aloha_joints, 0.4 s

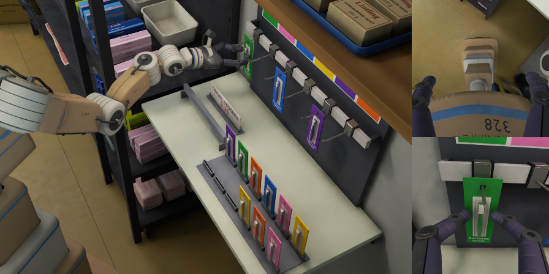R joints 41 2 2 59 37 -20 83, 670 -491 222, 77 -60 -21, -62 -79 1, 27, tips 0 -22 146, 0 22 147. L joints 161 -15 -120 82 -35 73 -63, 283 -26 437, 0 0 -100, 0 -100 0, 126, tips 0 75 146, 0 -74 147. Torso joints 606. Base. Camera -442 -917 1124, 61 30 -73, 45 -89 1
[2.810, -0.258, -2.086, 1.429, -0.617, 1.273, -1.100, 1.00, 0.000, 0.075, 0.146, 0.000, -0.074, 0.147, 0.717, 0.034, 0.042, 1.032, 0.641, -0.345, 1.455, 0.22, 0.000, -0.022, 0.146, 0.000, 0.022, 0.147, 0.606, 0.000, 0.000, 0.000]

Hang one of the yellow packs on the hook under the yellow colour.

[2.810, -0.257, -2.086, 1.430, -0.617, 1.272, -1.100, 1.00, 0.000, 0.075, 0.146, 0.000, -0.074, 0.147, 0.693, 0.027, 0.036, 1.075, 0.654, -0.359, 1.442, 0.22, 0.000, -0.023, 0.146, 0.000, 0.022, 0.147, 0.606, 0.000, 0.000, 0.000]
